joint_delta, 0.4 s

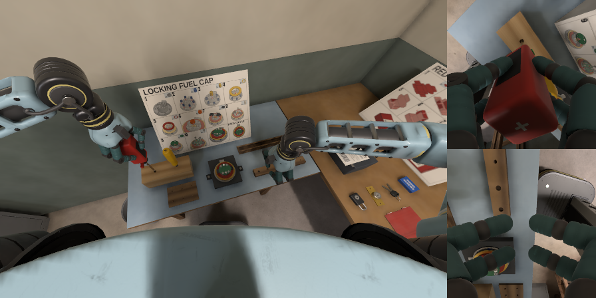R joints 84 60 -106 133 -107 77 60, 330 -181 115, 0 0 -100, -96 -27 0, 13, tips 19 -15 109, 19 14 109, -19 15 109, -19 -14 109. L joints 103 80 -98 136 -86 92 34, 342 270 242, 1 1 -100, 93 -36 0, 18, tips 19 17 128, 19 -17 128, -19 -19 128, -19 20 128. Torso joints 750. Base. Head 0 60. Camera 120 1 633, 50 0 -87, 0 -100 0

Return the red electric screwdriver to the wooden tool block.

R500500500500500500500499t500499501i500500500m500500500r500500500 L470498480501461471517485t498487496i509522489m509526487r508471486 B500500500
